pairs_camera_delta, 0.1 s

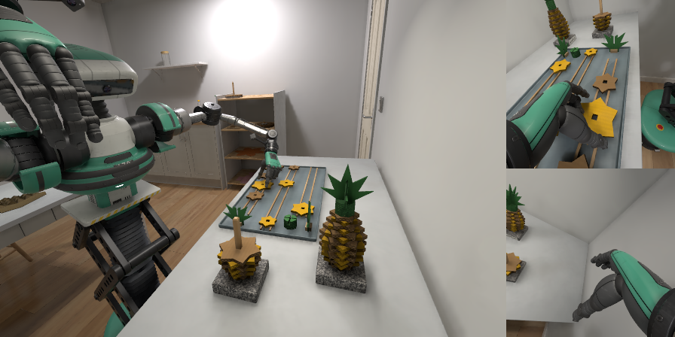R -221 -45 276, 7 93 35, 83 14 -54, 96, tips 15 -12 123, 21 106 124, 4 106 125, -13 107 122, -28 104 102. L 45 56 1068, -33 92 19, -29 -29 91, 64, tips 15 7 124, 15 -100 125, 6 -44 74, -10 -40 66, -22 -39 59. Base. Camera 468, -7 -93 -35

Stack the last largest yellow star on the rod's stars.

R: position x=+0 y=+0 z=+0 thumb thumb_x=+0 thumb_y=+0 thumb_z=+0 | L: position x=+1 y=+14 z=+5 grip=-3 thumb thumb_x=+0 thumb_y=-3 thumb_z=+0 index index_x=+0 index_y=+4 index_z=+0 middle middle_x=+0 middle_y=+0 middle_z=+0 little little_x=+0 little_y=+0 little_z=-1 | base forward=+0 left=+0 turn_left=+0.0
